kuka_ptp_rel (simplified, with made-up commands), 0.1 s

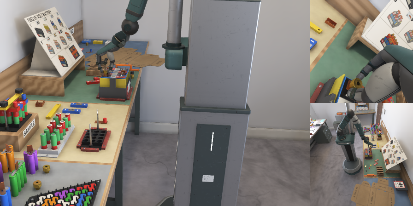R joints -78 35 127 -19 -1, 144 477 954, 1 0 -100, 19 98 0, 12, tips 17 27 124, 15 64 126, 6 45 70. Torso joints 746. Base. Camera -1415 192 1431, 93 3 -37, 5 -100 4

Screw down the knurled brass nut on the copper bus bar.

GRIP(13.1)
SET_thumb({thumb_x -5.7, thumb_y 1.4, thumb_z 0.0})
SET_index({index_x 5.1, index_y -1.7, index_z 0.0})
